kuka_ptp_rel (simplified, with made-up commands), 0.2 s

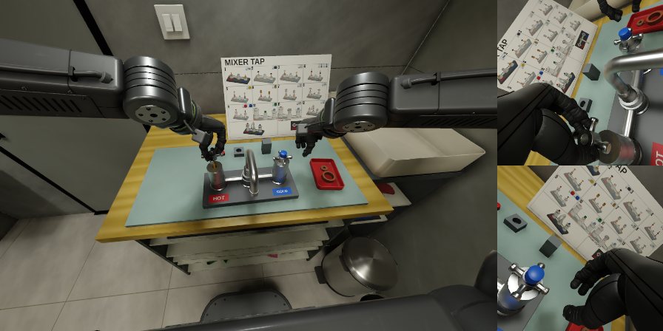R joints 138 56 -125 134 76 -67 78, 447 -188 143, 0 0 -100, 100 -1 0, 20, tips 13 23 105, 20 56 105, 5 56 105, -8 34 55, -18 33 50. L joints 132 37 -116 123 91 -51 49, 443 45 158, -1 6 -100, -79 61 5, 19, tips 11 -15 105, 20 -47 105, 7 -48 106, -9 -36 47, -18 -35 43. Torso joints 626. Base. Head -6 48. Camera 132 -9 444, 67 -7 -74, -10 -99 0

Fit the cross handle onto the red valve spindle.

R: PTP_REL {A1 0.00, A2 0.05, A3 -0.01, A4 0.01, A5 -0.01, A6 0.01, A7 -0.03}
L: PTP_REL {A1 -0.57, A2 -0.19, A3 -0.33, A4 0.22, A5 -1.11, A6 0.36, A7 0.75}
L: GRIP(4.5)
